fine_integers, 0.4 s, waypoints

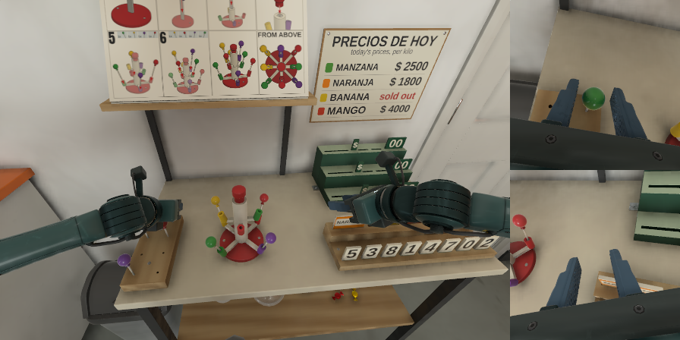R 474 -246 136, 71 29 -64, 38 -93 0, 37. L 551 190 80, 76 -6 -65, -7 -100 0, 41. Base. Head -5 35. Camera 117 -7 497, 81 -7 -58, -8 -100 0
47387,-24581,13635,-26517,-5221,-12471,3678,55137,19026,8014,28244,-1042,13001,4050,0,0,0,-825,6144

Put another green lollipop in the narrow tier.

47387,-24583,13632,-26515,-5221,-12472,3678,55217,19117,7898,28164,-981,12984,1950,-14,-10,0,-820,6145
